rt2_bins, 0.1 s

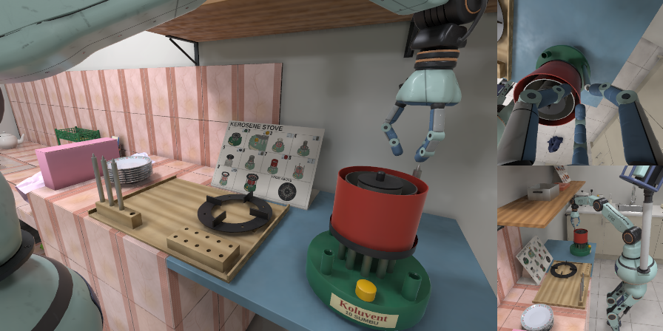R 499 -437 291, 0 0 -100, -16 -99 0, 33, tips 0 -25 146, 21 12 146, -21 13 146. Base. Camera -50 -365 406, 83 45 -32, 48 -88 1

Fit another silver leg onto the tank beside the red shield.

0 124 145 130 128 128 131 194 128 128 128 128 128 128 128 128 128 128 128 128
